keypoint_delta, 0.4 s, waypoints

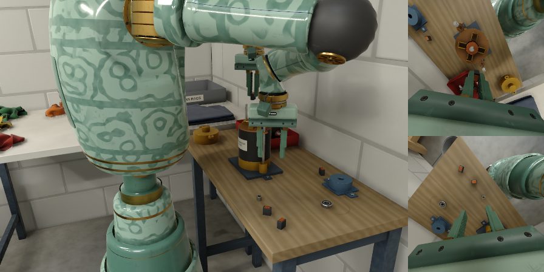R 155 316 731, 0 100 -1, -98 0 19, 43. L 149 223 1006, -1 100 0, -90 -1 44, 11. Base. Camera 1243, -2 34 94, 100 4 0

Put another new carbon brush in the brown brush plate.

R501555419477500483526501516 L512545476510500493490500502 B500500500
